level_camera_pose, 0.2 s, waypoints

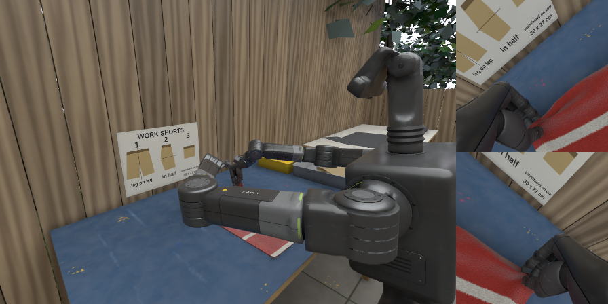R 29 448 1051, -3 100 3, -68 -4 73, 1, tips 15 34 125, 25 49 125, 3 51 126, -13 47 122, -27 49 109. L -136 450 879, -3 100 3, 68 4 -73, 4, tips 15 -29 124, 22 -48 125, 3 -47 126, -13 -47 122, -28 -49 109. Base. Camera 491, -1 26 97, 100 3 0
R507612513497600503432496573001t500500500i500500500m500500500r500500500l500500500 L466613470497600503568504427004t500500500i500500500m500500500r500500500l500500500 B500500500

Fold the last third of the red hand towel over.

R507613513498600503432496573000t503530488i494485493m501490495 L466614470498600502568503427001t502475492i498514493m502508496
